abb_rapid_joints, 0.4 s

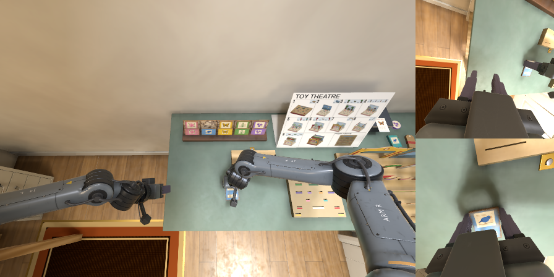R joints 53 27 -105 92 -58 -33 148, 322 -114 13, 0 0 -100, 3 -100 0, 64. L joints 55 63 -104 127 -36 -34 133, 290 181 136, 17 -30 -94, 0 -95 31, 36. Torso joints 744. Base. Head 0 69. Camera 216 0 891, 36 0 -93, 0 -100 0
T_ROB_R: MoveAbsJ [53.1,26.7,-104.6,91.8,-57.8,-33.3,148.0], vmax, fine, tool0;
T_ROB_R: g_MoveTo 63.6;
T_ROB_L: MoveAbsJ [55.3,62.9,-103.5,127.1,-35.6,-33.9,132.6], vmax, fine, tool0;
T_ROB_L: g_MoveTo 35.6;
Set_torso [743.7];
Set_base [0.0,0.0,0.0];
Set_head [-0.1,68.8];

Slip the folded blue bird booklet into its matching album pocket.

T_ROB_R: MoveAbsJ [54.5,27.2,-103.5,94.6,-59.9,-35.1,150.2], vmax, fine, tool0;
T_ROB_R: g_MoveTo 59.7;
Set_base [0.0,0.1,0.0];
